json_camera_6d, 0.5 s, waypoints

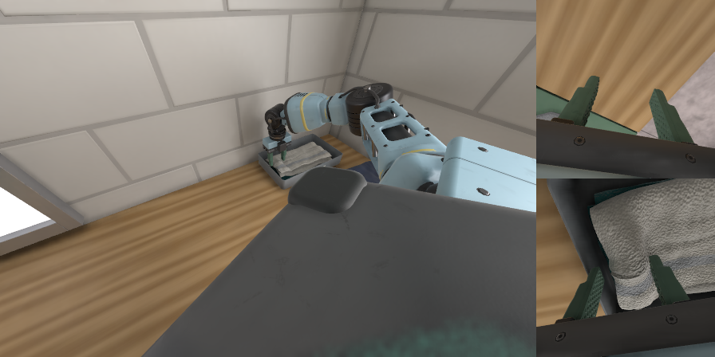R 40 -82 797, 3 69 72, 86 -39 33, 54. L -448 420 164, 0 71 70, 76 45 -46, 60. Base. Head -50 45. Camera 1379, 0 -71 -71
{"right": {"position": [0.040, -0.082, 0.797], "rotation": [-0.509, -0.607, 0.610, 0.860, -0.387, 0.333], "gripper": 0.054}, "left": {"position": [-0.448, 0.420, 0.164], "rotation": [0.645, -0.538, 0.543, 0.764, 0.453, -0.459], "gripper": 0.060}, "base": [0.000, 0.000, 0.000], "head": [-0.872, 0.787]}

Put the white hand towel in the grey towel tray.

{"right": {"position": [0.037, -0.118, 0.750], "rotation": [-0.423, -0.646, 0.635, 0.904, -0.344, 0.252], "gripper": 0.061}, "left": {"position": [-0.448, 0.420, 0.164], "rotation": [0.645, -0.538, 0.543, 0.764, 0.453, -0.459], "gripper": 0.060}, "base": [0.000, -0.001, 0.001], "head": [-0.872, 0.787]}
